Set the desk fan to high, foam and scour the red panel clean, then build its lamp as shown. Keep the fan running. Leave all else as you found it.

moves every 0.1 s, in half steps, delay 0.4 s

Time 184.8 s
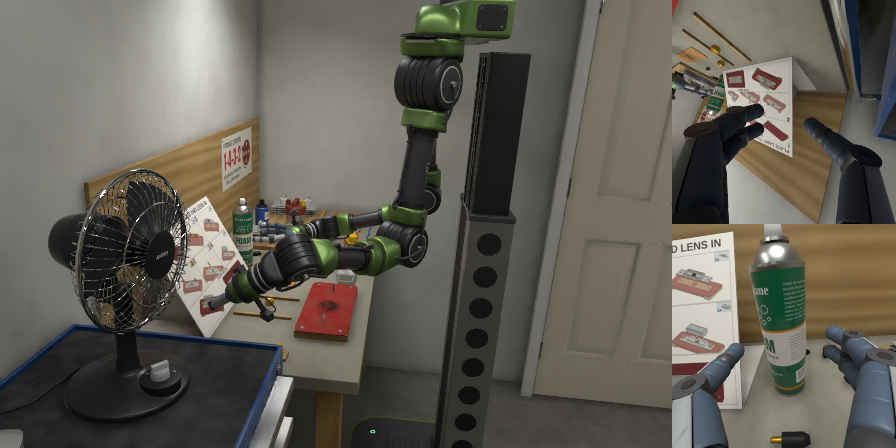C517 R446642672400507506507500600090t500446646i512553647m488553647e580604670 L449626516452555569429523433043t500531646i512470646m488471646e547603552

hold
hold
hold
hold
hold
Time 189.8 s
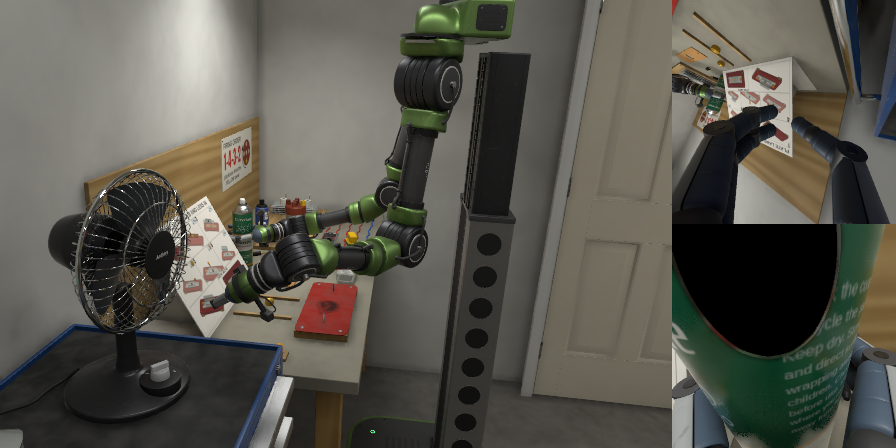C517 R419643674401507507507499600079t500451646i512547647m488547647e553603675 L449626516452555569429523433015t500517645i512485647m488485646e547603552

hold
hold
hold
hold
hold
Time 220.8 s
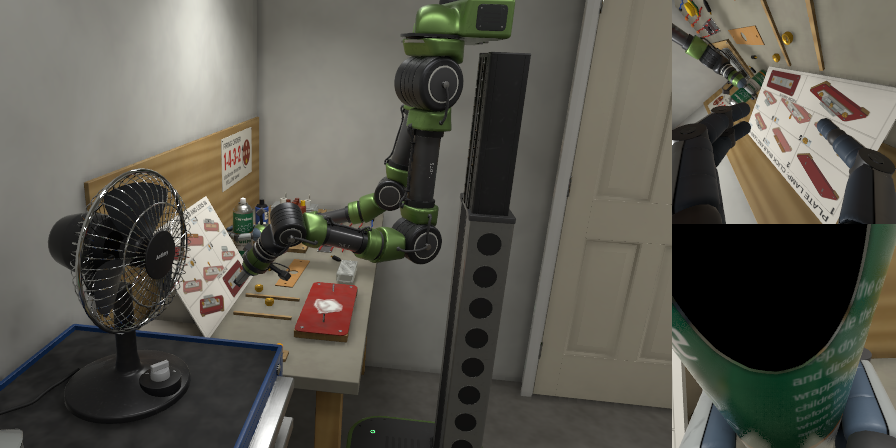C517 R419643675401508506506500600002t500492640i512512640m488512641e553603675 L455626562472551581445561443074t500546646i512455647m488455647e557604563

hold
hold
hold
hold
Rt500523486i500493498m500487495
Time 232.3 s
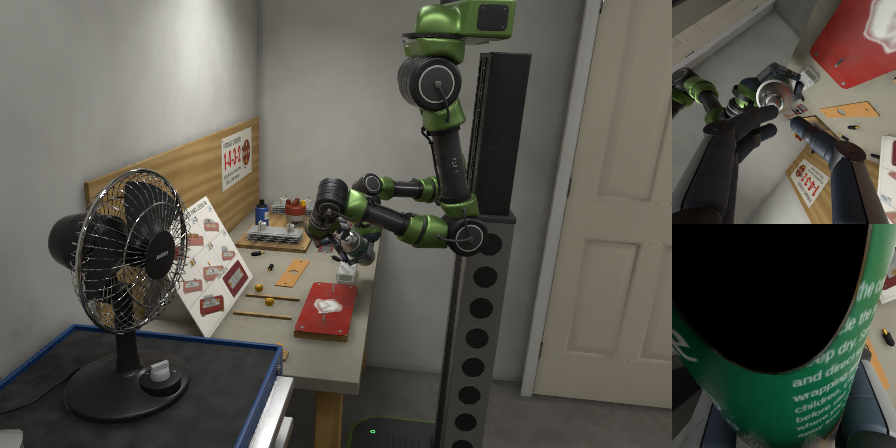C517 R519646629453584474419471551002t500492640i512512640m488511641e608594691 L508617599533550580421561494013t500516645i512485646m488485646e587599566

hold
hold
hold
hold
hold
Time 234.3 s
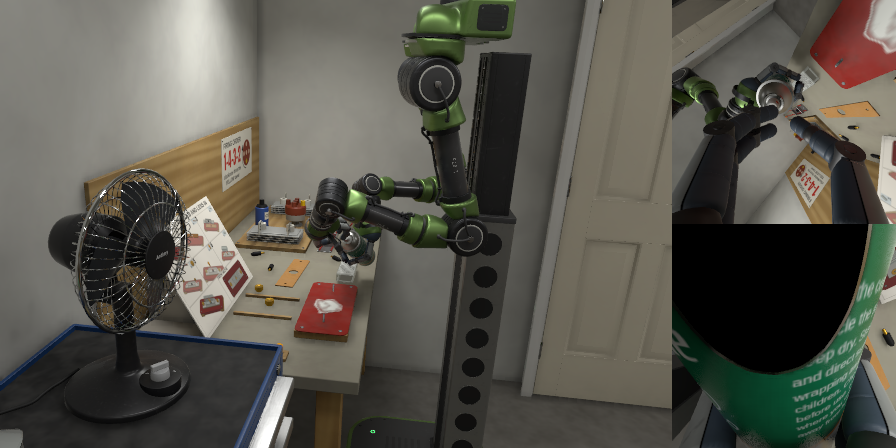C517 R519646629453584474419471551002t500492640i512512640m488511641e608594691 L508617599533550580421561494013t500516645i512485646m488485646e587599566

hold
hold
hold
hold
hold
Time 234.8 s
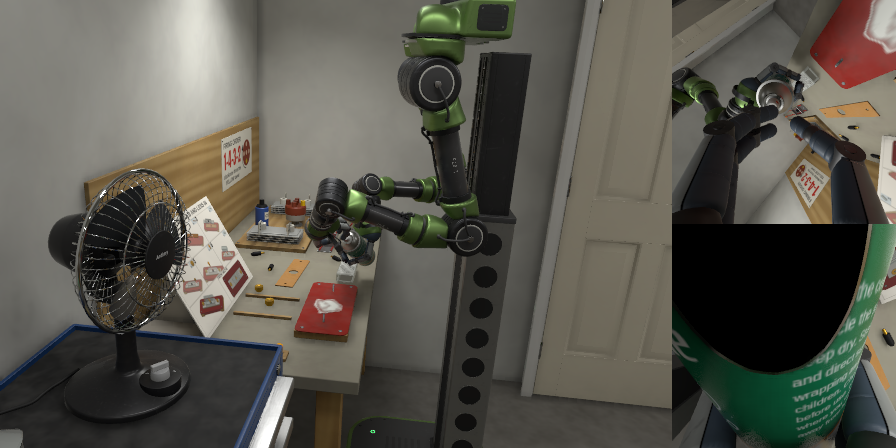C517 R519646629453584474419471551002t500492640i512512640m488511641e608594691 L508617599533550580421561494013t500516645i512485646m488485646e587599566

hold
hold
hold
L502500502
L507508517
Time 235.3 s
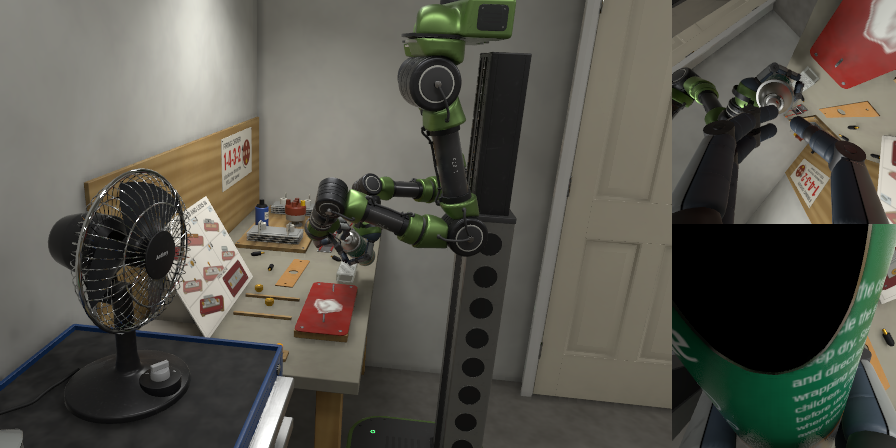C517 R519646629453584474419471551002t500492640i512512640m488511641e608594691 L508617599533550580421561494013t500516645i512485646m488485646e587599566

L512516532
L515518536
L514516532
L511516526
L511516524
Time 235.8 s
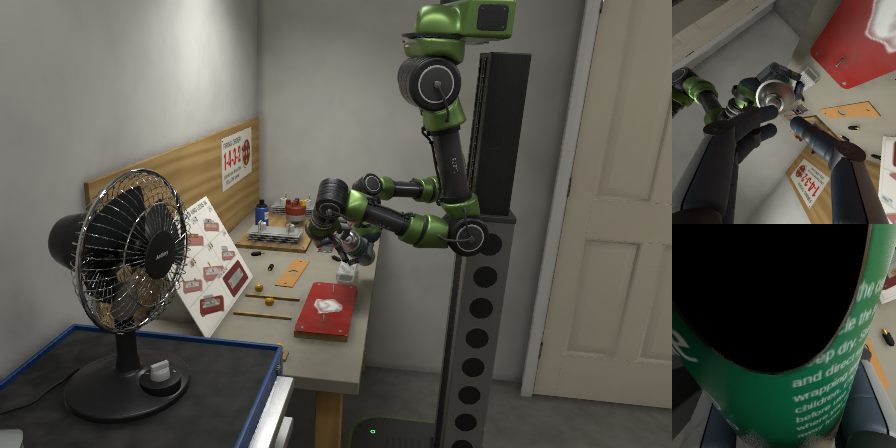C517 R519646629453584474419471551002t500492640i512512640m488511641e608594691 L508618601533550580421561494013t500516645i512485646m488485646e587599566

L510516522
L510514522
Li500496503
Rt500524484i500490497m500486494 L507508513i500494505
Li500491506
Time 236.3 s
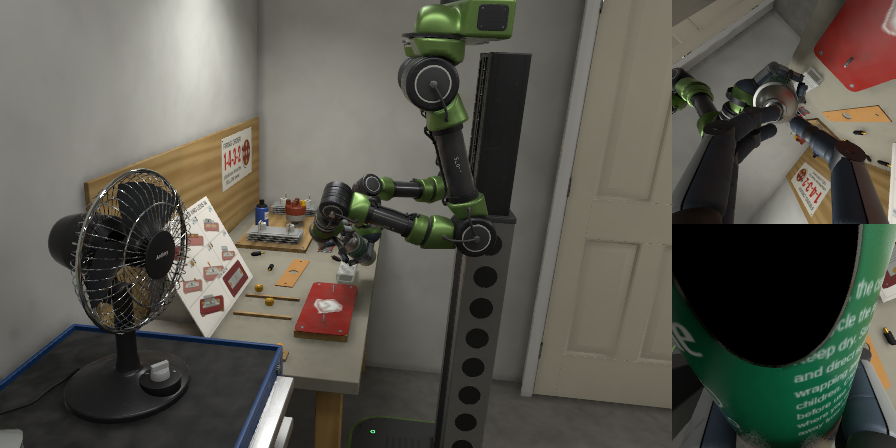C517 R519647630453585474419471551002t500492640i512512640m488511641e609594690 L511621607533550580421561494012t500516645i512487645m488485646e591598562

L503506507i500490507
L499498496i500488508
Ri500491498m500489497 L492488481i500487508
L488480468i500488507
L487478462i500489505
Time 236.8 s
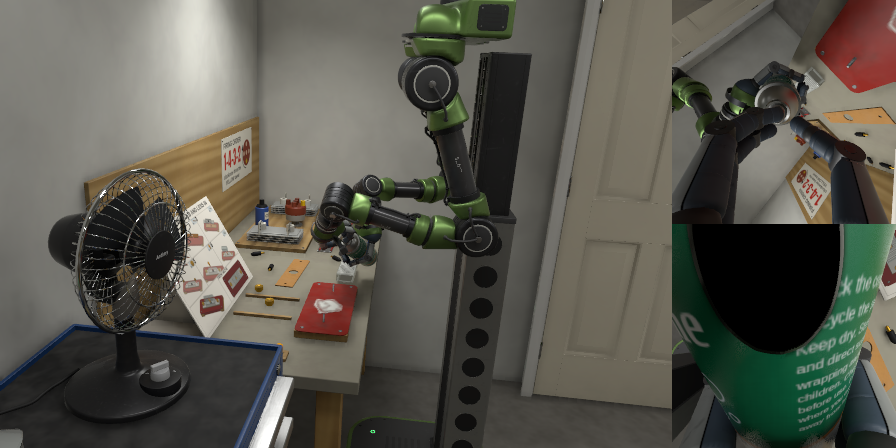C517 R520647630453584474419472552001t500492640i512512640m488509639e610593690 L512622608533551580421561494010t500516645i512491642m488485646e592597560

L490482469i500495501
R502496500504500497500 Li500505497
R502498500 Li500507496
Li500506497
hold
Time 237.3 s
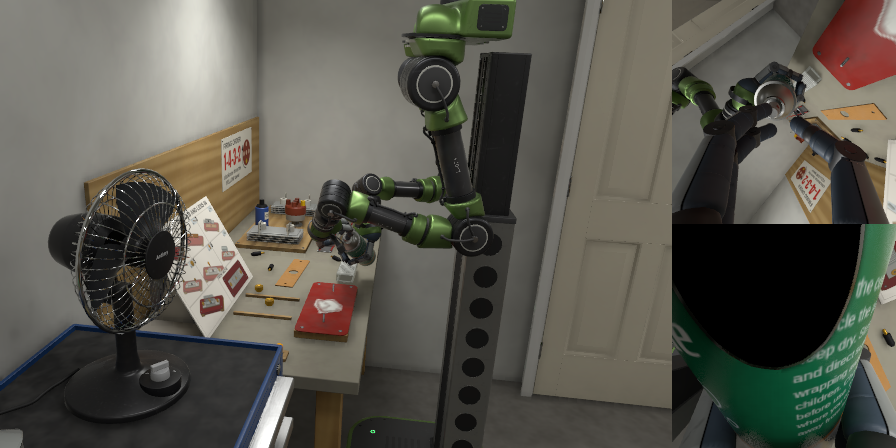C517 R519646629453584473419471551001t500492640i512512640m488509639e609594691 L510619604533550580421561494017t500516645i512478651m488485646e589598564

hold
hold
hold
hold
hold
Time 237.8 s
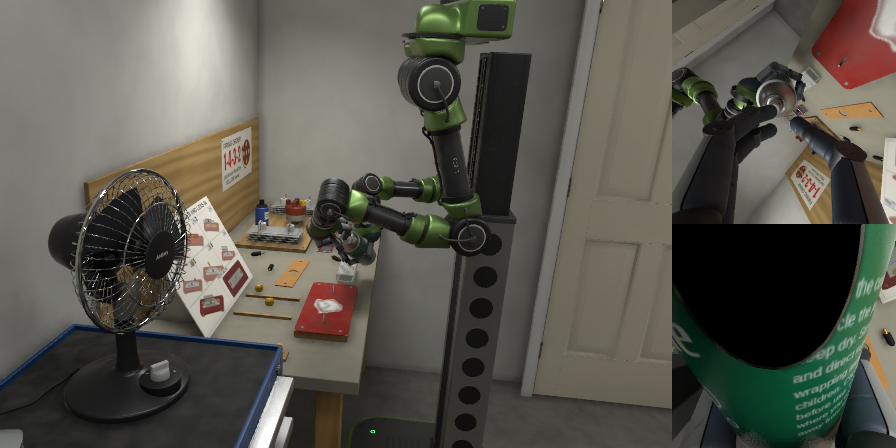C517 R519646629453585474419471551001t500492640i512512640m488509639e608594691 L509618601533550580421561494014t500516645i512484647m488485646e588599565

hold
hold
hold
hold
hold
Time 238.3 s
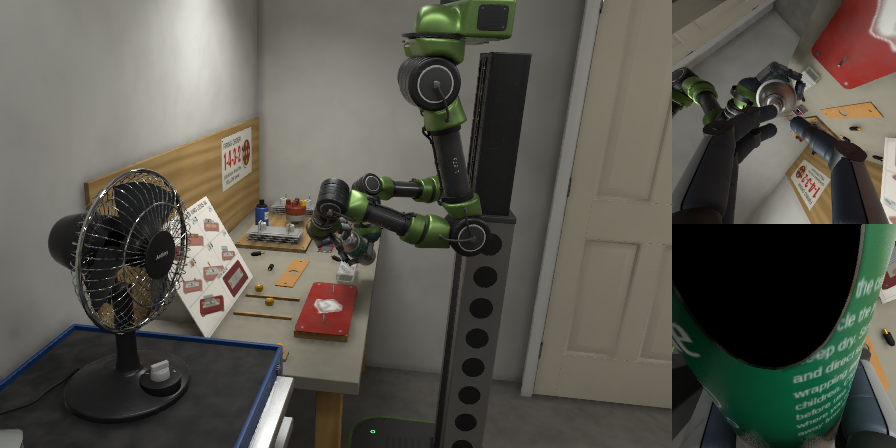C517 R519646629453585474419471551001t500492640i512512640m488509639e608594691 L509618601533550580421561494014t500516645i512484647m488485646e588599565

hold
hold
hold
hold
hold
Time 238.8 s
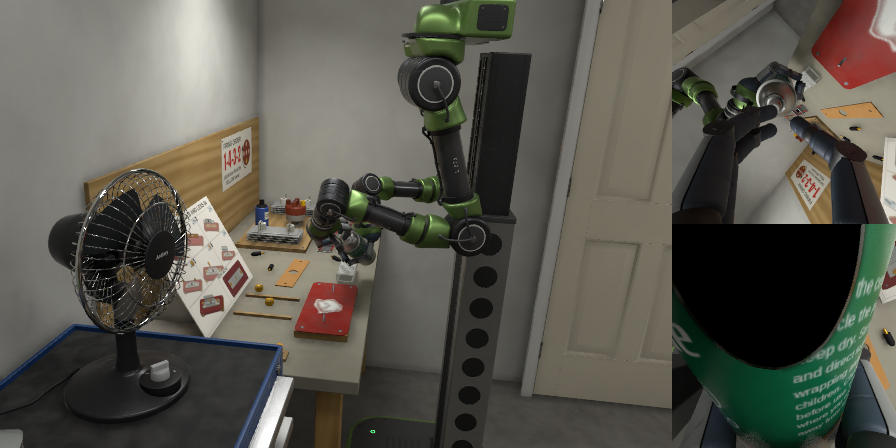C517 R519646629453585474419471551001t500492640i512512640m488509639e608594691 L509618601533550580421561494014t500516645i512484647m488485646e588599565

hold
Rt500523485m500487496
hold
hold
hold
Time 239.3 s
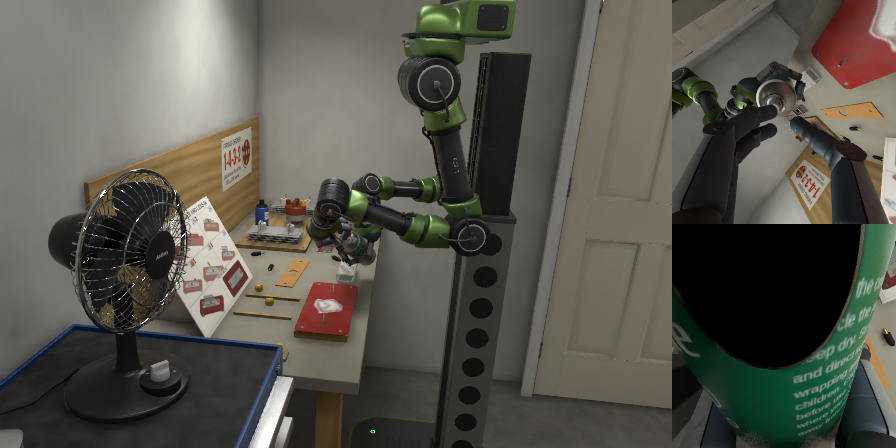C517 R519646629453585474419471551001t500492640i512512640m488509639e608594691 L509618601533550580421561494014t500516645i512484647m488485646e588599565

hold
hold
hold
hold
hold
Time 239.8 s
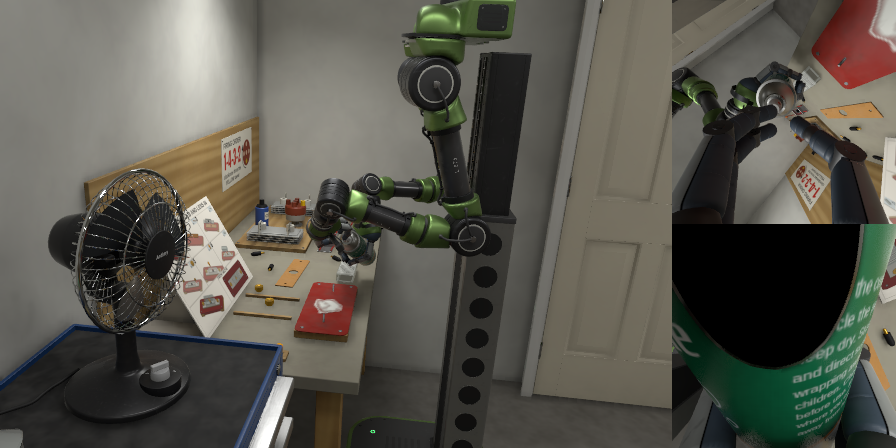C517 R519646629453585474419471551001t500492640i512511640m488509639e608594691 L509618601533550580421561494014t500516645i512484647m488485646e588599565

hold
hold
hold
hold
hold
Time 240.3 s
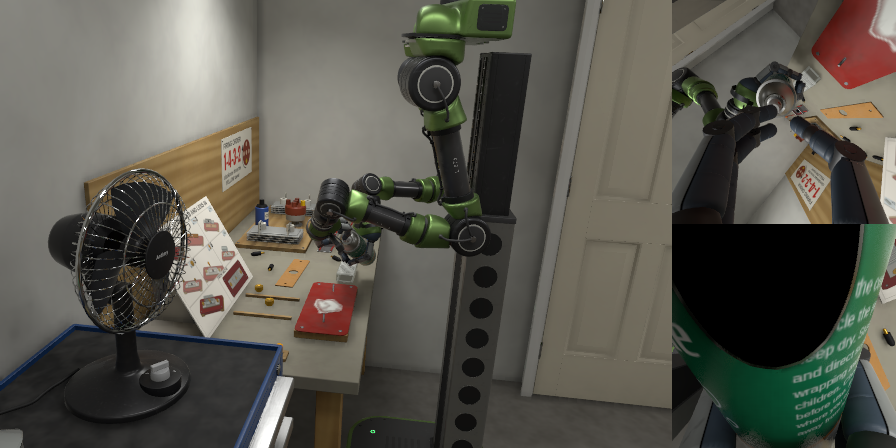C517 R519646629453585474419471551001t500492640i512511640m488509639e608594691 L509618601533550580421561494014t500516645i512484647m488485646e588599565

hold
hold
hold
hold
hold
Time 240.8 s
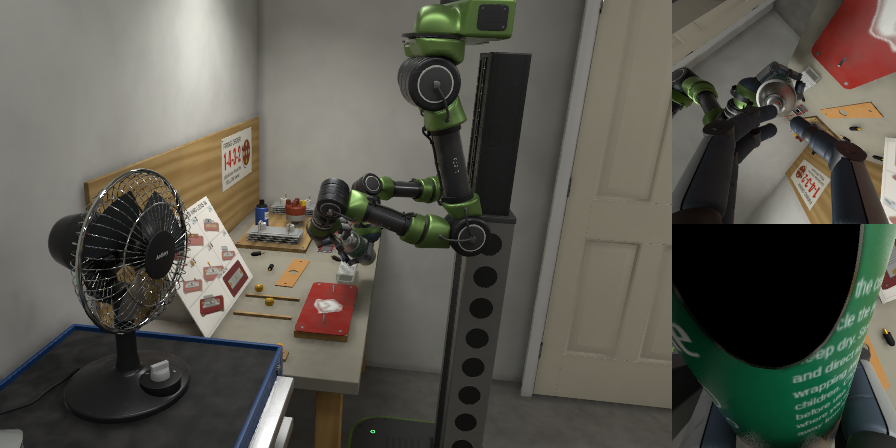C517 R519646629453585474419471551001t500492640i512511640m488509639e608594691 L509618601533550580421561494014t500516645i512484647m488485646e588599565

hold
hold
hold
R465492517494508509500 L475496476500492500500t500504500i500497500m500496500
R429488534485518517500 L446494453500484500500t500512500i500489500m500488500
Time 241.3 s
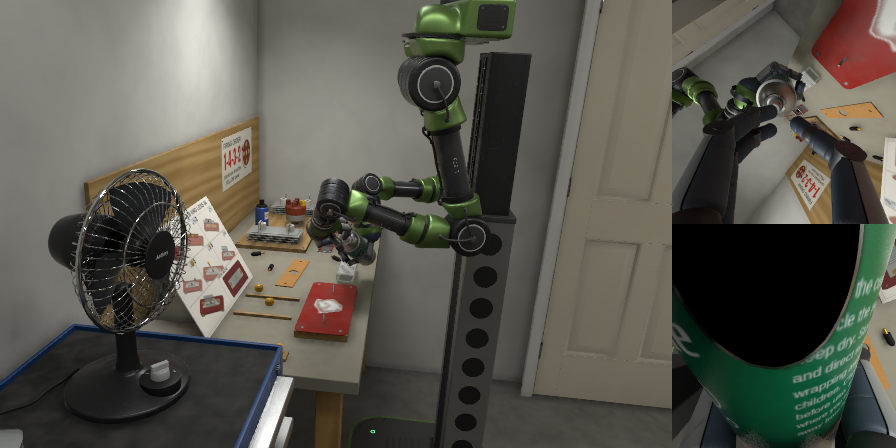C517 R519646629453585474419471551001t500492640i512511640m488509639e608594691 L509618601533550580421561494014t500516645i512484647m488485646e588599565

R393484549476526525500 L413504437500474500500t500520500i500481500m500480500
R378482556475530527500 L394516435500468500500t500525500i500475500m500475500
R369482560473532530500 L387524432500464500500t500520500i500480500m500480500
R367482562473532532500 L386524428500462500500
R367482562473532532500 L392522423500460500500
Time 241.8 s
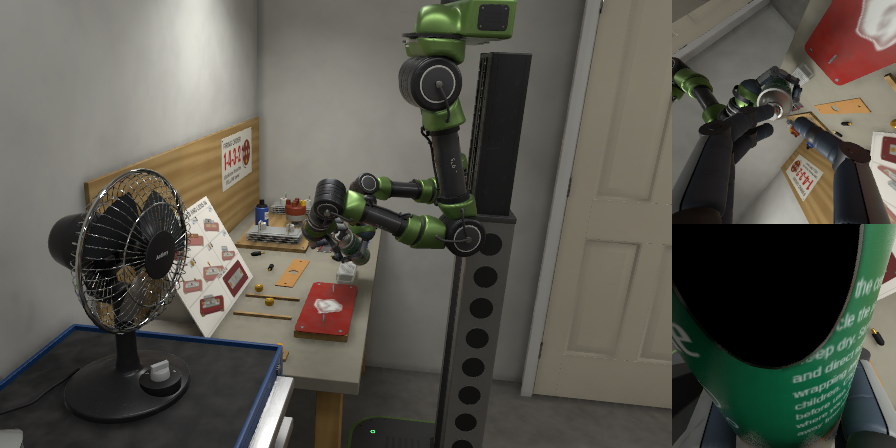C517 R511645633447580473424469558001t500492640i512511640m488509639e609594687 L503617597528550582422561489027t500523645i512478647m488479646e585600566

R369480562473534532500 L393520421498460500500
R369480560473534532500 L398518416498460500500
R369482560471534532500 L402518413498462500500
R369482560471532532500 L415514416498466500500
R369482560471532530500 L429510426498472500500
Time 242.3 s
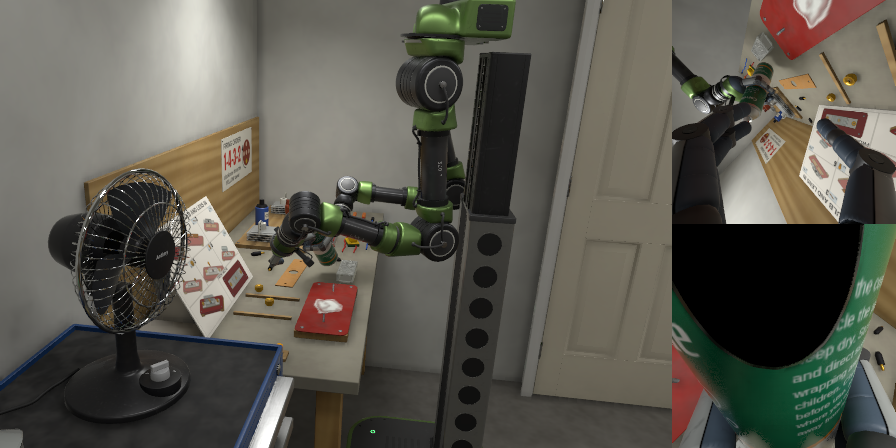C517 R482641646424559473448469579001t500492640i512511640m488509639e603598671 L478622581504549587428562468073t500546645i512456647m488456647e569603566

R368482558473534530500 L458504451498482502500
R368482558471534530500 L481500475500490502500
R368482558471534530500 L499498494
R372486555473532530500
R391506545476528525500
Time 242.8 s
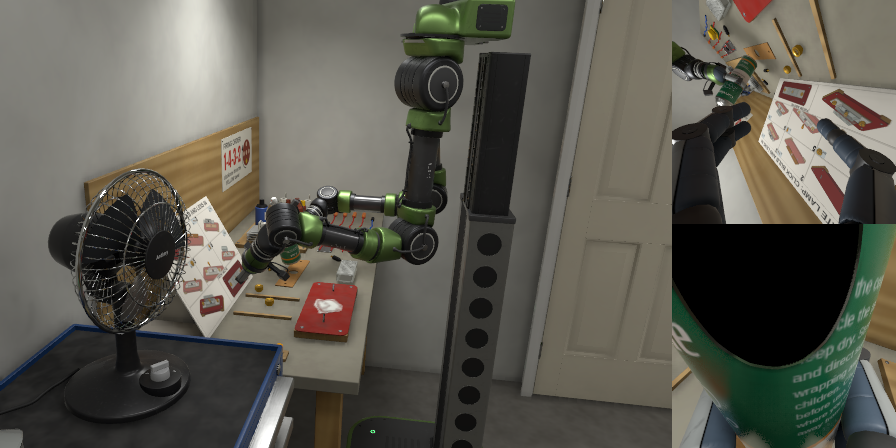C517 R454638659408536483474478594001t500492640i512511640m488509639e585603669 L458625565484550585438562452074t500546645i512456647m488455647e555604562

R415530533481520520500
R450548518490512510500
R479550506
R498536498
hold
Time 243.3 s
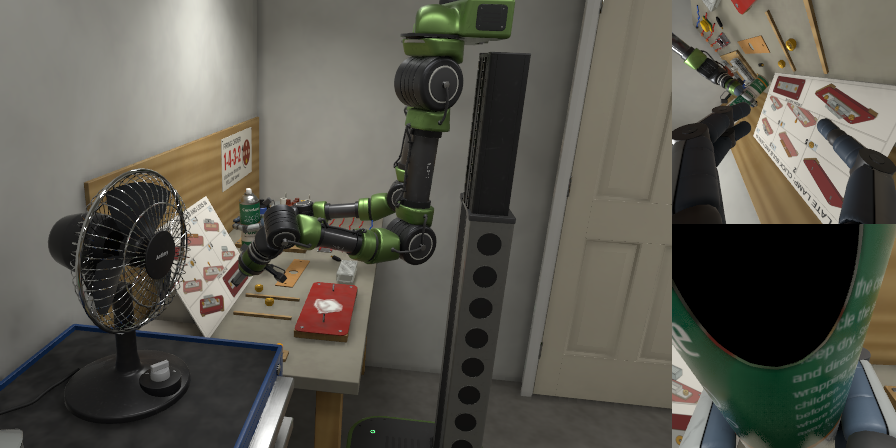C517 R424636673401510503503497600001t500492640i512511640m488509639e563604673 L455626562480550584440561449074t500546645i512455647m488455647e553604561

hold
hold
hold
hold
hold
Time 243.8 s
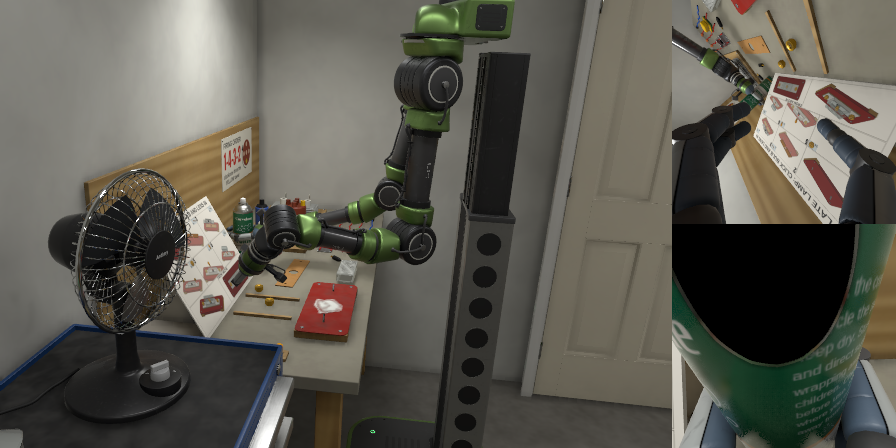C517 R419643675400507506506500600001t500492640i512511640m488509639e553603675 L456626562480550584439561449074t500546645i512455647m488455647e554604561

hold
hold
hold
hold
hold
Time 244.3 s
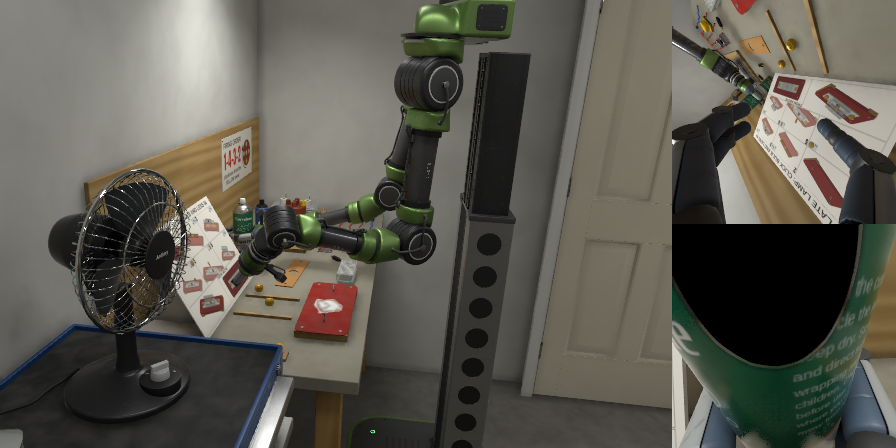C517 R419644675400508506506500600001t500492640i512511640m488509639e553603675 L455626562480550584439561449074t500546645i512455647m488455647e553604561

hold
hold
hold
hold
Rt500523486m500487495
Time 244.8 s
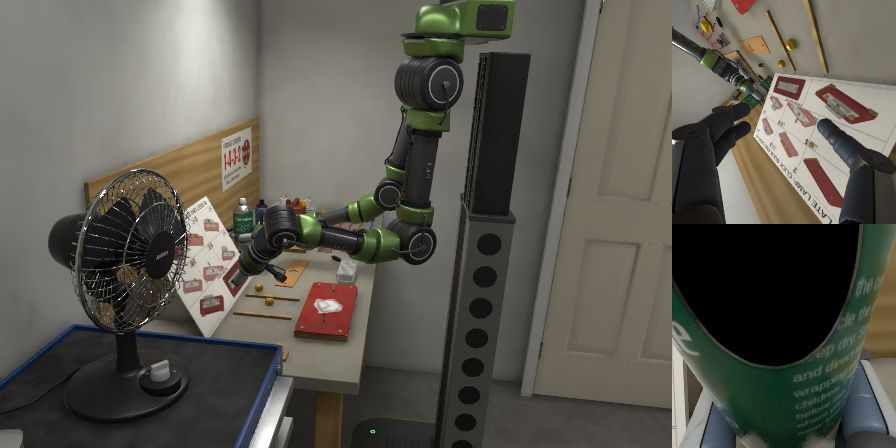C517 R419644675400508506506500600001t500492640i512511640m488509639e553603675 L455626562480550584439561449074t500546645i512455647m488455647e553604561

hold
hold
hold
hold
hold
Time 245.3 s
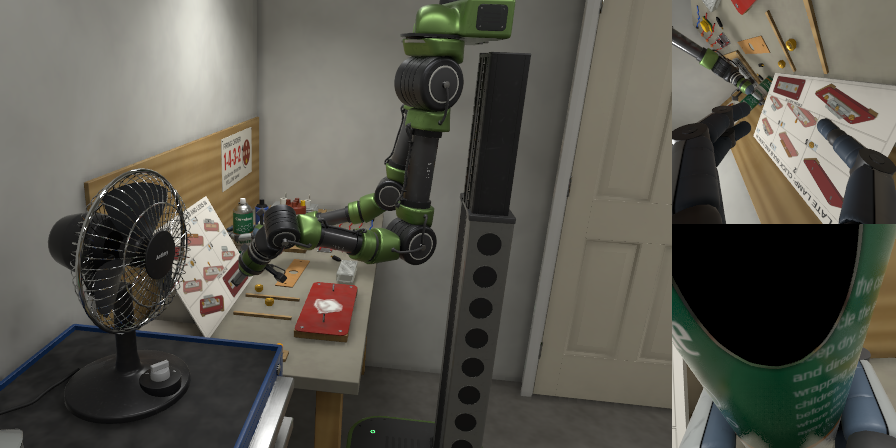C517 R419644675400508506506500600001t500492640i512511640m488509639e553603675 L455626562480550584439561449074t500546645i512455647m488455647e553604561

hold
hold
hold
hold
hold
